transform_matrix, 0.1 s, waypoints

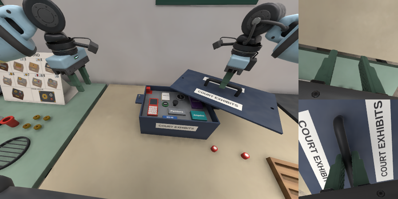R 575 -264 1069, 1 0 -100, 85 -53 1, 13. L 497 293 1081, 0 0 -100, -100 1 0, 38. Base. Head 6 43. Camera 201 8 1304, 73 7 -68, 10 -100 0
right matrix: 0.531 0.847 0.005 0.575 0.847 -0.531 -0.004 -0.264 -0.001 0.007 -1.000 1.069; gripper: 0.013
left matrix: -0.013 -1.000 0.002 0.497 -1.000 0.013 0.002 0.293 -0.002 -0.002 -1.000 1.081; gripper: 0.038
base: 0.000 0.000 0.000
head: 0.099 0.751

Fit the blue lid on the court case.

right matrix: 0.277 0.961 0.007 0.566 0.961 -0.277 -0.003 -0.174 -0.001 0.007 -1.000 1.069; gripper: 0.007
left matrix: -0.005 -1.000 0.000 0.497 -1.000 0.005 0.001 0.294 -0.001 0.000 -1.000 1.082
head: 0.098 0.751
